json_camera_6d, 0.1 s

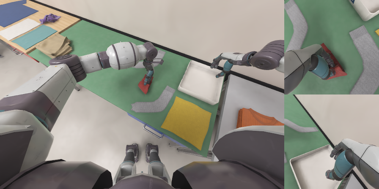R 481 -155 627, 0 45 89, -1 -89 45, 55, tips 21 20 153, 30 96 155, 6 96 154. L 32 -94 781, -32 89 33, -33 23 -92, 6, tips 21 -45 153, 30 -70 154, 5 -72 154. Base. Head 0 63. Camera 1514, 0 -45 -89
{"right": {"position": [0.481, -0.155, 0.627], "rotation": [-1.000, 0.007, -0.004, -0.008, -0.893, 0.449], "gripper": 0.055, "thumb": [0.021, 0.020, 0.153], "index": [0.030, 0.096, 0.155], "middle": [0.006, 0.096, 0.154]}, "left": {"position": [0.032, -0.094, 0.781], "rotation": [0.891, 0.400, -0.217, -0.325, 0.226, -0.918], "gripper": 0.006, "thumb": [0.021, -0.045, 0.153], "index": [0.030, -0.070, 0.154], "middle": [0.005, -0.072, 0.154]}, "base": [0.000, 0.000, 0.000], "head": [0.001, 1.099]}

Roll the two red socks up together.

{"right": {"position": [0.480, -0.155, 0.627], "rotation": [-1.000, 0.006, -0.005, -0.008, -0.894, 0.449], "gripper": 0.056, "thumb": [0.021, 0.020, 0.153], "index": [0.030, 0.096, 0.155], "middle": [0.006, 0.097, 0.154]}, "left": {"position": [0.036, -0.100, 0.793], "rotation": [0.917, 0.352, -0.187, -0.269, 0.198, -0.943], "gripper": 0.004, "thumb": [0.022, -0.046, 0.153], "index": [0.030, -0.068, 0.154], "middle": [0.006, -0.071, 0.153]}, "base": [0.000, 0.000, 0.000], "head": [0.001, 1.099]}
